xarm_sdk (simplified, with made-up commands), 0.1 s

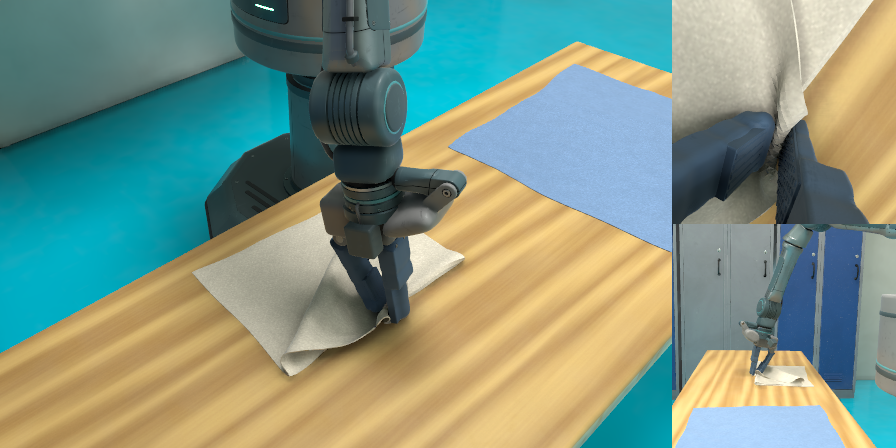R 380 512 13, -5 21 -98, -26 94 22, 9. Camera 819 874 585, -54 -56 -62, -72 69 0
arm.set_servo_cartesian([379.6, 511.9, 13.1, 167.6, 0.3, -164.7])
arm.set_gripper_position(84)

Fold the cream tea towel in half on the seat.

arm.set_servo_cartesian([381.9, 501.9, 10.6, 167.0, 0.2, -164.6])
arm.set_gripper_position(4)
